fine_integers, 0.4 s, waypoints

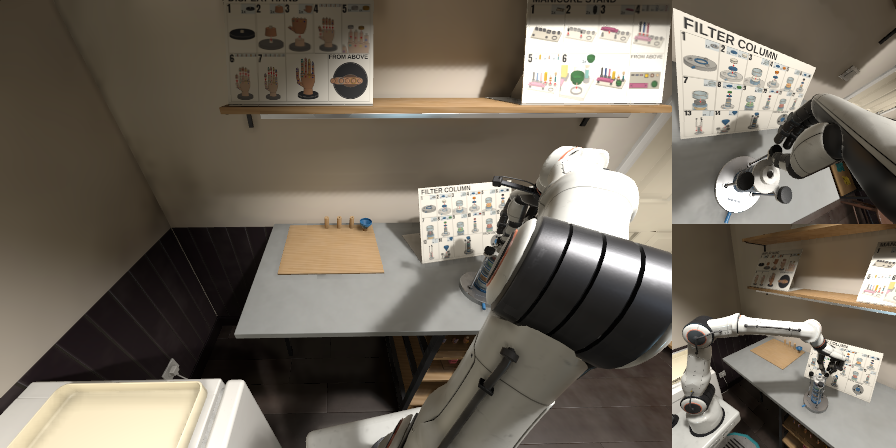R 490 -480 1125, -1 -2 -100, 76 -65 0, 15, tips 21 48 176, 33 85 178, 9 85 178, -14 57 94, -30 56 84. Base. Camera 28 140 1553, 81 -14 -57, -17 -99 0
49042,-47951,112526,28418,13133,-190,1539,2131,4807,17643,3349,8456,17817,905,8494,17778,-1425,5663,9423,-3028,5577,8442,0,0,0

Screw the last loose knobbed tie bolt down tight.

48995,-48106,112529,25774,17790,7,1508,2117,4789,17646,3349,8451,17819,904,8444,17825,-1435,5667,9427,-3059,5588,8394,3,4,-1
